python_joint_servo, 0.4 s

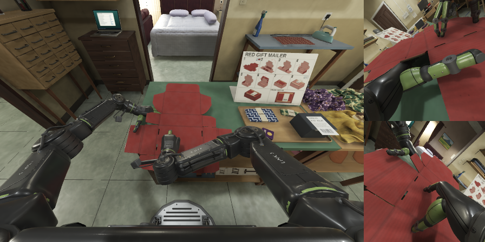R joints 63 5 -101 115 6 -108 103, 391 64 814, 32 0 -95, 95 0 32, 96, tips 15 -12 123, 23 102 126, 7 108 125, -10 40 66, -21 39 60. L joints 61 33 -67 50 120 -69 -87, 567 174 778, 2 -25 -97, -7 97 -25, 96, tips 122 -1 31, 26 -140 102, 4 -153 102, -18 -145 97, -39 -125 83. Torso joints 369. Base. Head 0 49. Camera 101 2 1335, 66 0 -75, 0 -100 0
right.servo_j([1.092, 0.095, -1.764, 1.998, 0.101, -1.881, 1.793])
right.gripper.move(0.096)
right.move_thumb(0.015, -0.012, 0.123)
right.move_index(0.023, 0.102, 0.126)
right.move_middle(0.007, 0.108, 0.125)
right.move_ring(-0.010, 0.040, 0.066)
right.move_little(-0.021, 0.039, 0.060)
left.servo_j([1.073, 0.576, -1.168, 0.877, 2.093, -1.206, -1.511])
left.gripper.move(0.096)
left.move_thumb(0.122, -0.001, 0.031)
left.move_index(0.026, -0.140, 0.102)
left.move_middle(0.004, -0.153, 0.102)
left.move_ring(-0.018, -0.145, 0.097)
left.move_little(-0.039, -0.125, 0.083)
torso.move(0.369)
base.move(0.000, 0.000, 0.000)
head.move(0.001, 0.852)

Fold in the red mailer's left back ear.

right.servo_j([1.087, 0.127, -1.597, 1.949, 0.347, -1.802, 1.679])
right.move_thumb(0.015, -0.011, 0.124)
right.move_index(0.023, 0.106, 0.124)
right.move_middle(0.007, 0.104, 0.126)
left.servo_j([1.076, 0.566, -1.169, 0.869, 2.089, -1.208, -1.508])
left.move_thumb(0.122, 0.000, 0.032)
left.move_index(0.027, -0.146, 0.093)
left.move_middle(0.005, -0.154, 0.101)
